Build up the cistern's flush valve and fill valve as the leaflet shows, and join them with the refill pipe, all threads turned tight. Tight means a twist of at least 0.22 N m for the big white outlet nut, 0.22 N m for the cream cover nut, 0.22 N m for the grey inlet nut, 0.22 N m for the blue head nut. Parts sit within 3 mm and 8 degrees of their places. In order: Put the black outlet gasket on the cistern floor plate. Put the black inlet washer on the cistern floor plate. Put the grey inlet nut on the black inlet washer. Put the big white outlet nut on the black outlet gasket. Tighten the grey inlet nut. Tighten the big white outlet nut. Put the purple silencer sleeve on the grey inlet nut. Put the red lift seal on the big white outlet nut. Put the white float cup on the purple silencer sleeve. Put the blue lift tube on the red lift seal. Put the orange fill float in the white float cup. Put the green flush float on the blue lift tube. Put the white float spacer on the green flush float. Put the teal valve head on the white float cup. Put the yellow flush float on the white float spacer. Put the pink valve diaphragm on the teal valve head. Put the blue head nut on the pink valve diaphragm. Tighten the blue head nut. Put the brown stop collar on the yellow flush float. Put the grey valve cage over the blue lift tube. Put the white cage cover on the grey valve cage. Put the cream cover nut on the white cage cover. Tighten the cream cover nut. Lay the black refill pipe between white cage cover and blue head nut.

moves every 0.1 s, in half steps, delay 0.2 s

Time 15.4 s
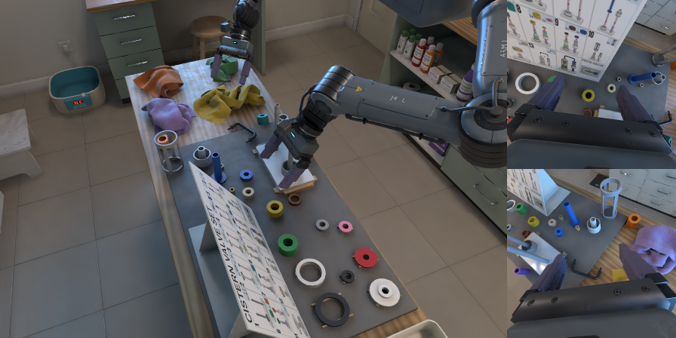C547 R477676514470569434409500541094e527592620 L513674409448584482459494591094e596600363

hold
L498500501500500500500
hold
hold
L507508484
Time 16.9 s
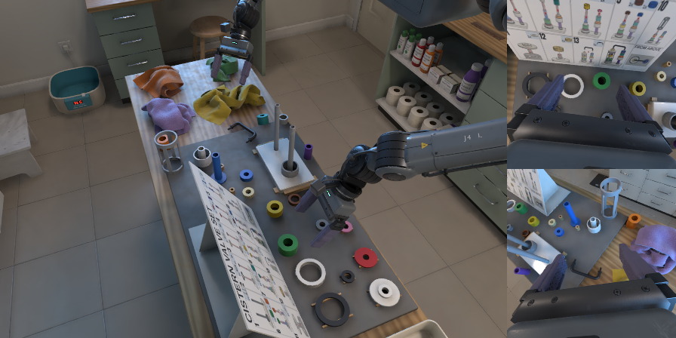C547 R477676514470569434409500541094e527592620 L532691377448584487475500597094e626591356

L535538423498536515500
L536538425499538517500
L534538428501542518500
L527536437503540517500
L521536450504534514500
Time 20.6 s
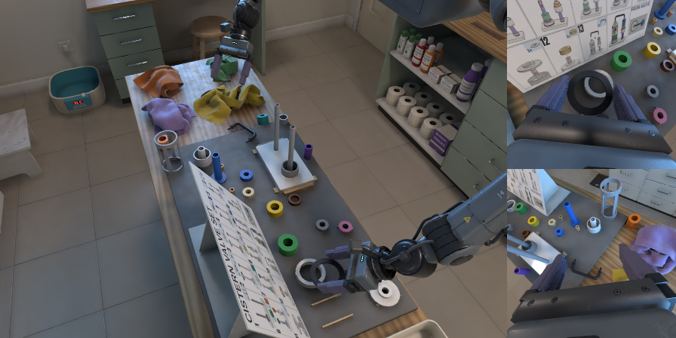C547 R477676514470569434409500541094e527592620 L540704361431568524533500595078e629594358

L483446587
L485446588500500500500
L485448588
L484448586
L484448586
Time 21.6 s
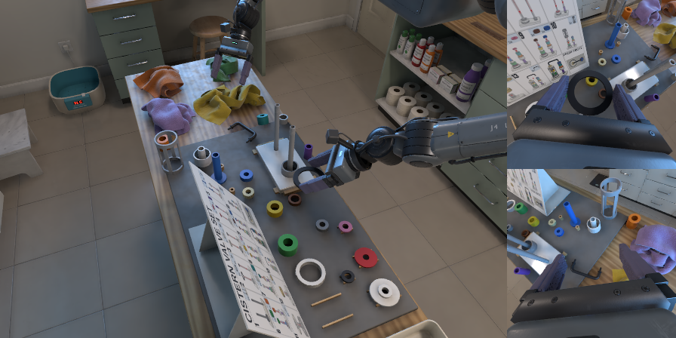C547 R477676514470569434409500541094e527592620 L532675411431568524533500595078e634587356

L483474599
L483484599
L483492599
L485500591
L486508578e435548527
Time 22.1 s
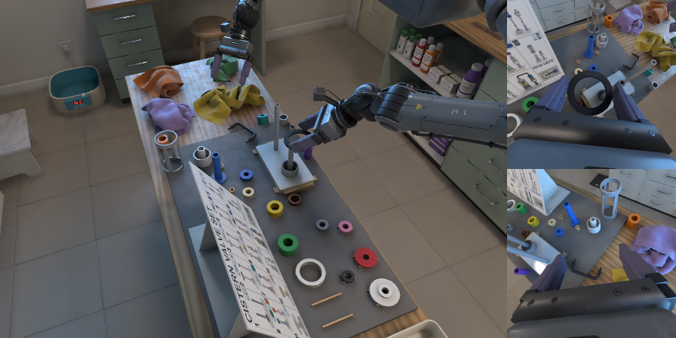C547 R477676514470569434409500541094e527592620 L527668438431568524533500594078e619596358

L490514557
L494514536
L499510517
hold
hold
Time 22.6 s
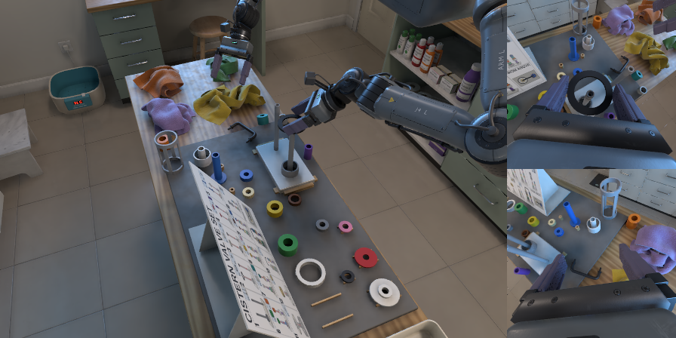C547 R477676514470569434409500541094e527592620 L524670455431568524533500594078e604609364

hold
L502508499
L502520496
L503540498
L502560499
L500572500
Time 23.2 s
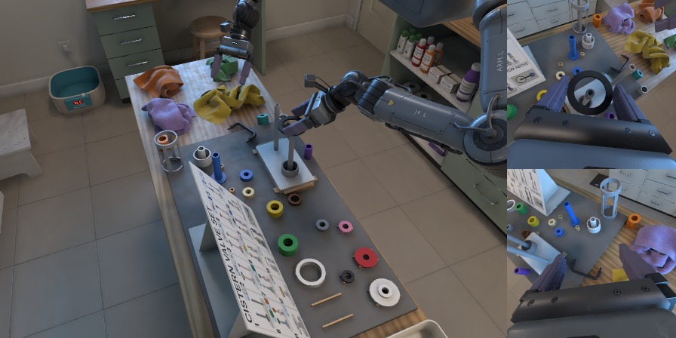C547 R477676514470569434409500541094e527592620 L524673454431568524533500594078e604610365

L500574500
L502576499
L503578501
L500578500
L500574500e488526523
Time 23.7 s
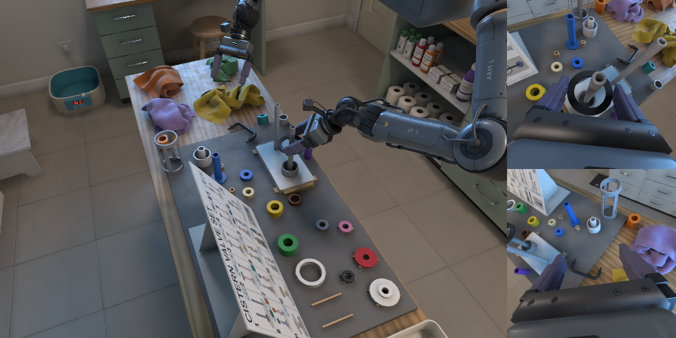C547 R477676514470569434409500541094e527592620 L524692454431568524533500594078e605618370

L500562500
L500548500
L502538499
L500532500
L500530500
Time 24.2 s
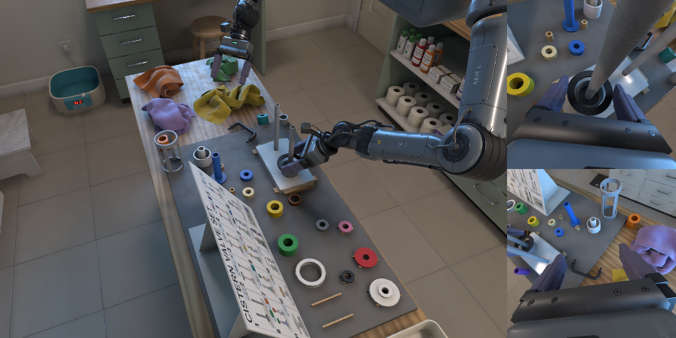C547 R477676514470569434409500541094e527592620 L524711454431568524533500594078e602626376

L500528500
L502516499
L502504499
hold
hold
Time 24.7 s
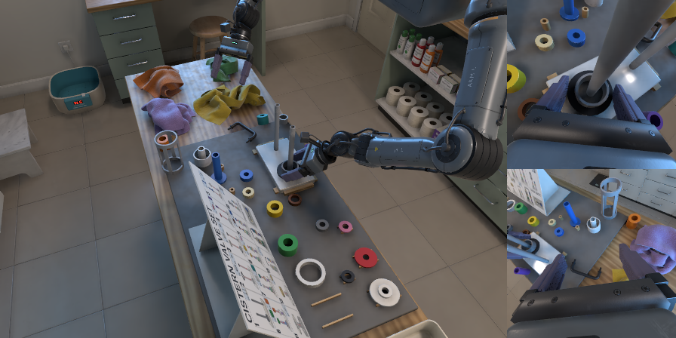C547 R477676514470569434409500541094e527592620 L525718454431568524533500594078e602629380

L500500500500500500515
hold
hold
hold
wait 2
L502498499
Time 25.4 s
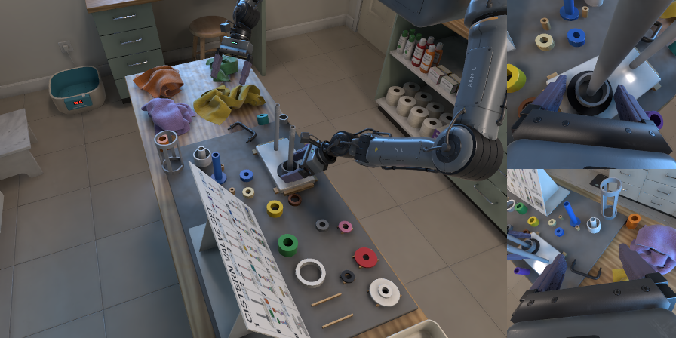C547 R477676514470569434409500541094e527592620 L525718454431568524533500594093e602629380

L513488495
L528476488
L538470475
L541472459
L539480437500496500500
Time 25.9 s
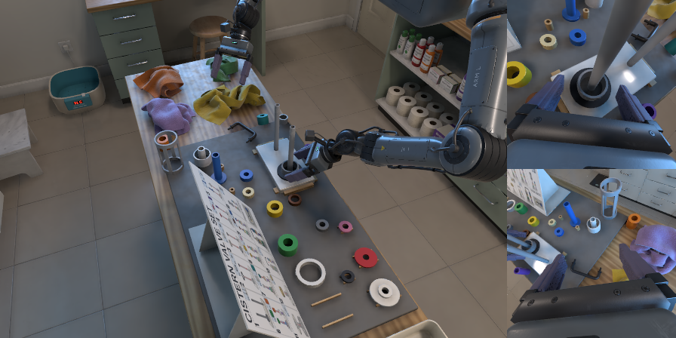C547 R477676514470569434409500541094e527592620 L529715452431568524533500594093e604627377

L537488417500494500500
L533494408500494500500
L529496405
L529498405500496500500e536450471
L528498404500494500500e534452475
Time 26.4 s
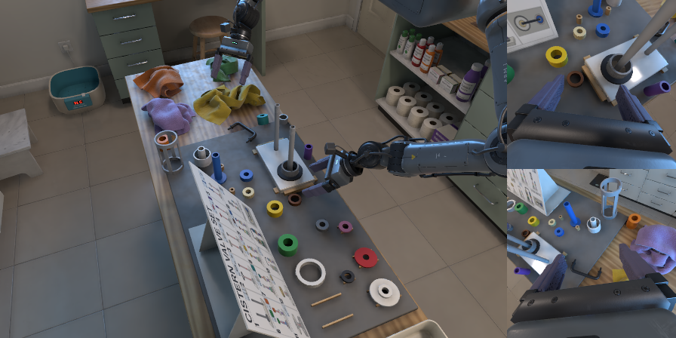C547 R477676514470569433409500541094e527592620 L539710432430568521529500596093e617616367

L528498404500494500500e537456480
L531500404500494500500e537458485
L528498404
L527498405500496500500
L528498404500494500500
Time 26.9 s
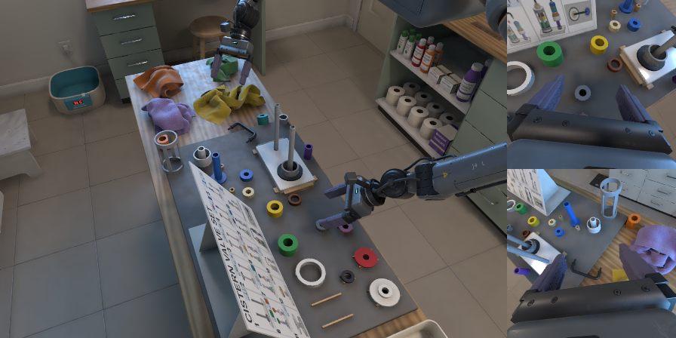C547 R477676514470569434409500541094e527592620 L548710405429568518524500597093e627603360

L529498405500494500500
L529500405500494500500
L528500406500494500500
L525502417500494500500
L518508433
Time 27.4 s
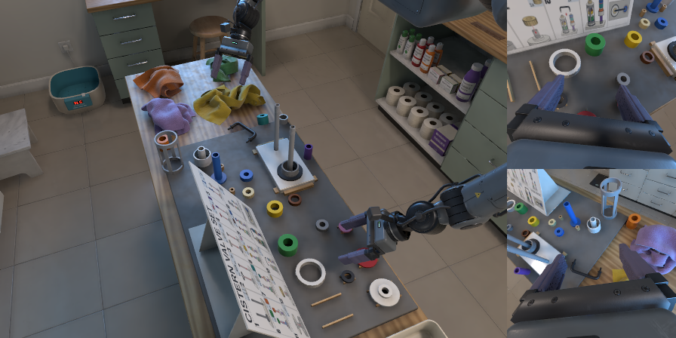C547 R477676514470569434409500541094e527592620 L556709378428568514519500598093e635594358

L508514455498498501500
L498518478498498501500
L498512492
L499504498
hold
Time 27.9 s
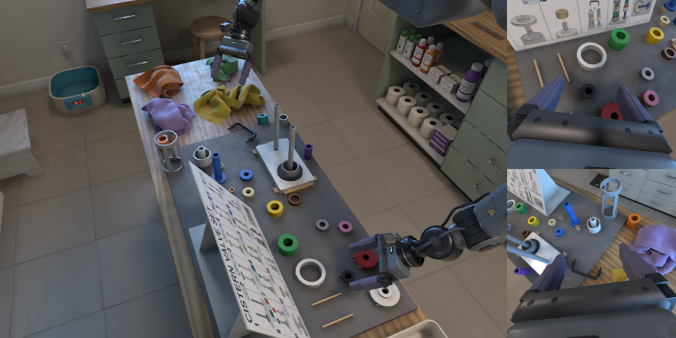C547 R477676514470569434409500541094e527592620 L558712365428568512517500599093e636594358

L500500500
L500500500500500500463
L500500500
hold
hold
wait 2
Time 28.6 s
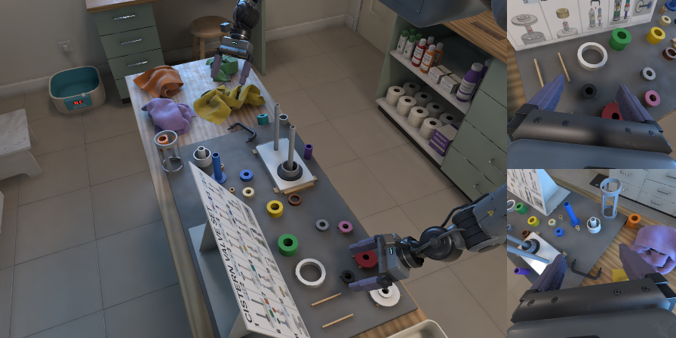C547 R477676514470569434409500541094e527592620 L558713364428568512517500599091e636594359

hold
hold
L500502500
L496510500
L493522500
L489532502
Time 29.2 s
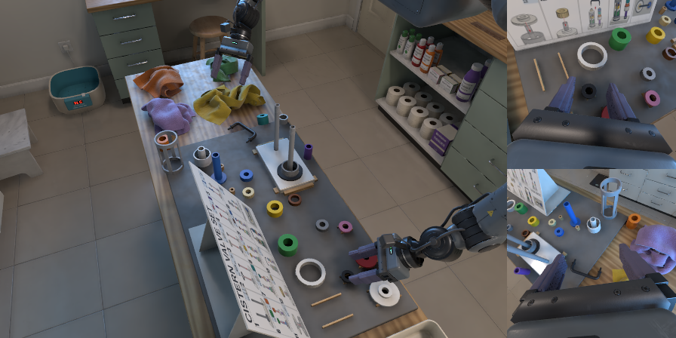C547 R477676514470569434409500541094e527592620 L558713364428568512517500599056e636594359

L489534502
L489530502e475524505
L493522500
L495510499
hold
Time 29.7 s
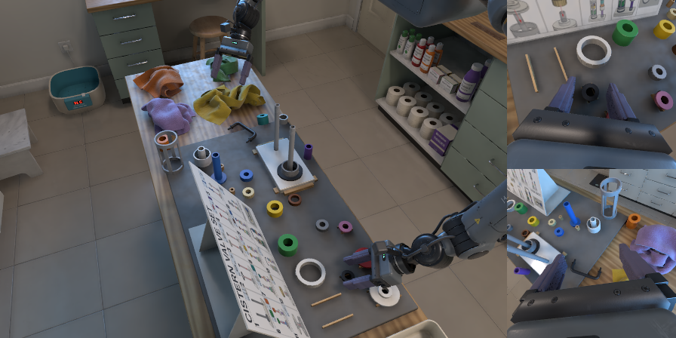C547 R477676514470569434409500541094e527592620 L556721365428568512517500599056e631601360

hold
hold
L500500500500500500469
hold
hold
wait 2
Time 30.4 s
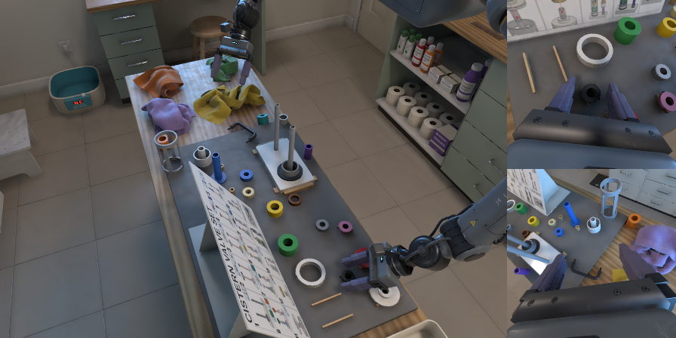C547 R477676514470569434409500541094e527592620 L555722364428568512517500599056e629603360

hold
hold
hold
L500490500500500500490
L499472503
L492456514
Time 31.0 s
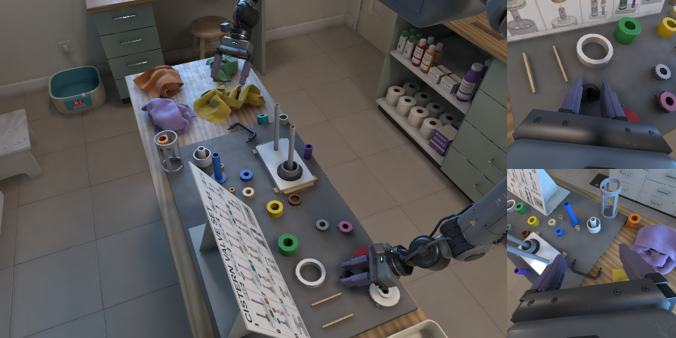C547 R477676514470569434409500541094e527592620 L555722364428568512517500599033e629603360

L481448535
L471448557502504499500
L463448571
L459450579500504500500
L456450582500504500500
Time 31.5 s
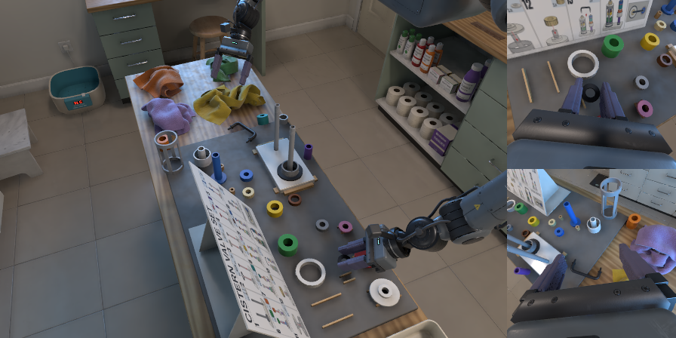C547 R477676514470569434409500541094e527592620 L552710372428568513517500598033e634594358

L456450582500504500500
L455450581500504500500
L455452581501506502500
L454452579
L454450579500504500500e464508498
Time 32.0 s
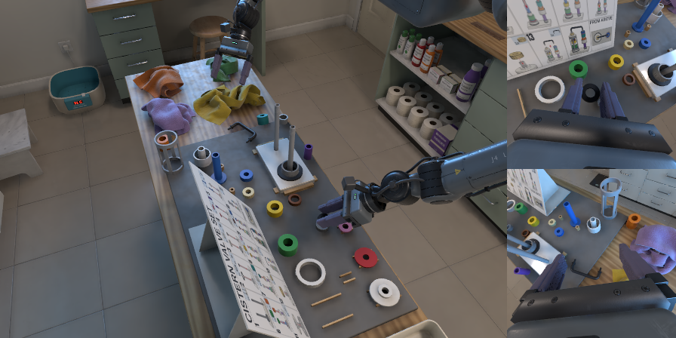C547 R477676514470569434409500541094e527592620 L540696394429568515521500598033e632592357

L451450578
L451450578502504499500
L454452579502504499500
L455454581500504500500
L458458586
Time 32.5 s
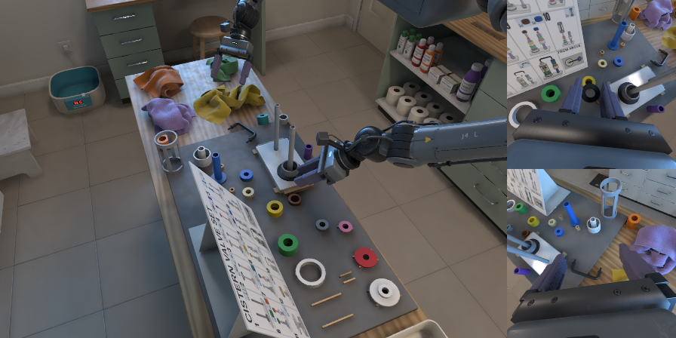C547 R477676514470569434409500541094e527592620 L527682417429568518525500597033e623595357

L463462590500504500500
L470466593e424524520
L478472595500504500500e420526527
L487480599500504500500e425532534
L494486599500504500500
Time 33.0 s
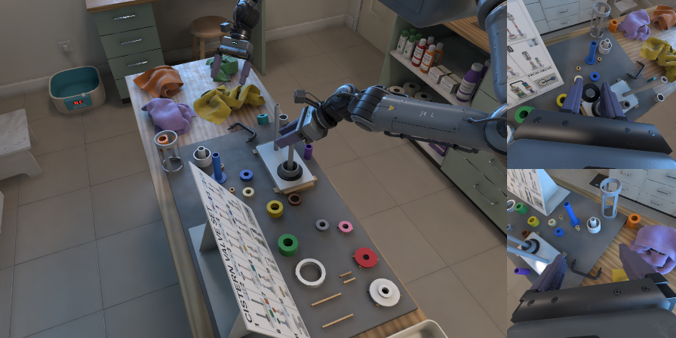C547 R477676514470569434409500541094e527592620 L516671441430568520528500596033e604602361

L501492602500504500500
L503498598500504500500
L504504588500504500500
L500510570
L497516546500502500500
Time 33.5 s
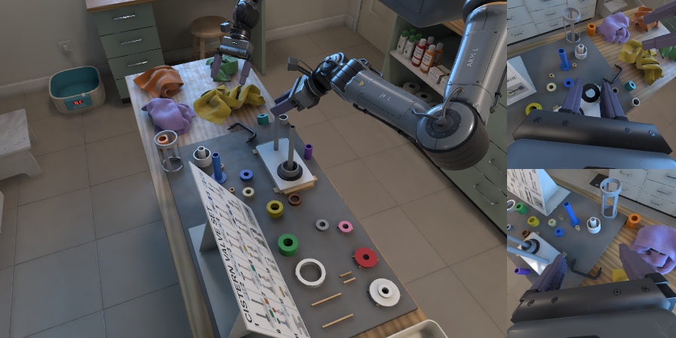C547 R477676514470569434409500541094e527592620 L514668469431568523532500595033e585613374

L496514524
L498506508
hold
hold
L500508500
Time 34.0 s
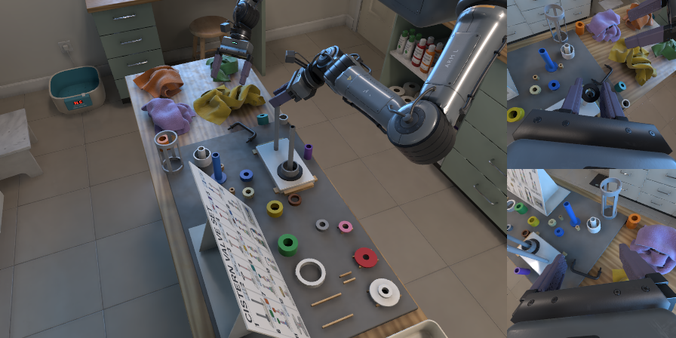C547 R477676514470569434409500541094e527592620 L514670480431568524533500594033e578618382

L501516502
L501524502
L502534499
L499556498
L500574500
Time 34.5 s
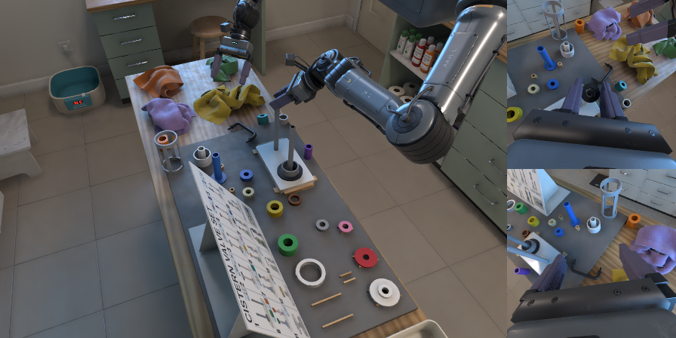C547 R477676514470569434409500541094e527592620 L514674481431568524533500594033e577618382

L501584502
L500586500
L500586500
L502586499
L502584499
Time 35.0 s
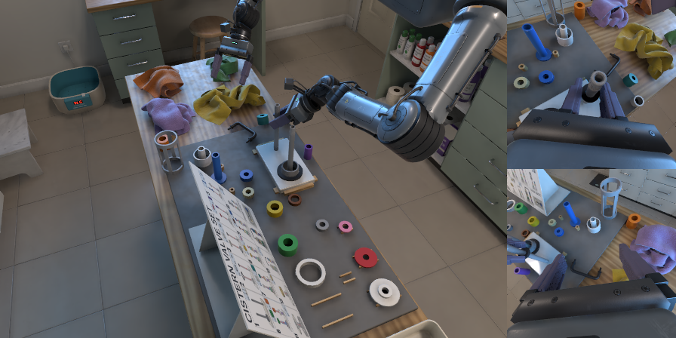C547 R477676514470569434409500541094e527592620 L514694481431568524533500594033e575622387

L503580501
L501562502
L500540500
L499520498
hold
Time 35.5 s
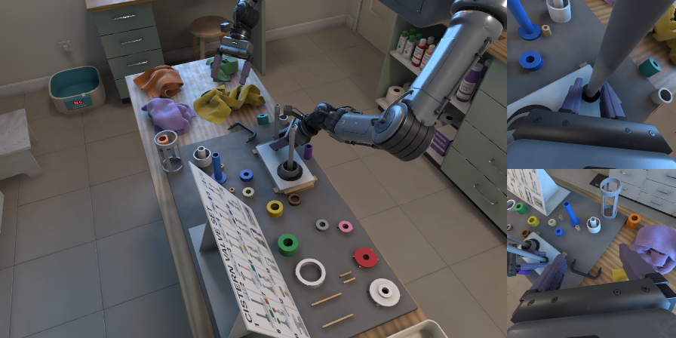C547 R477676514470569434409500541094e527592620 L514716481431568524533500594033e576630396

L502500499
hold
L500500500500500500525
hold
hold
hold
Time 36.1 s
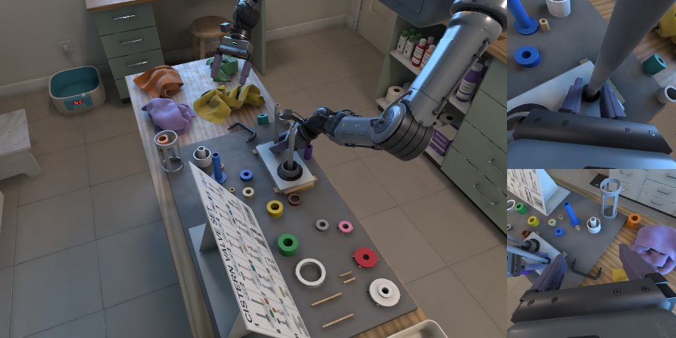C547 R477676514470569434409500541094e527592620 L514719480431568524533500594033e576631397

hold
hold
L503498498
L515488493
L531474489
